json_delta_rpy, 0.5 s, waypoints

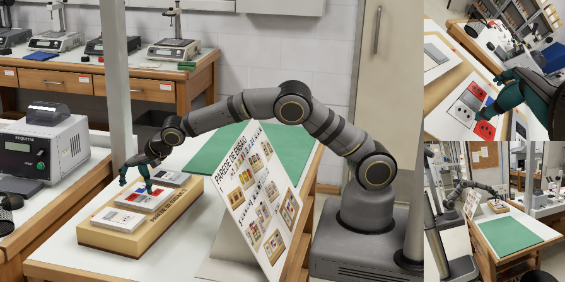R 671 91 94, 8 -1 -100, 99 -12 8, 74, tips 13 -4 105, 18 82 106, 3 82 106. Base. Camera 31 1340 793, 29 -88 -38, -95 -32 0

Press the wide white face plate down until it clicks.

{"arm": {"position": {"x": -19.7, "y": -2.6, "z": -0.6}, "rotation": {"roll": 0.4, "pitch": 3.6, "yaw": 1.0}, "thumb": {"thumb_x": 0.1, "thumb_y": 0.1, "thumb_z": 0.0}, "index": {"index_x": -0.1, "index_y": 0.1, "index_z": 0.0}, "middle": {"middle_x": -0.1, "middle_y": 0.2, "middle_z": 0.0}}, "base": {"forward": 0.0, "left": -0.2, "turn_left": 0.0}}
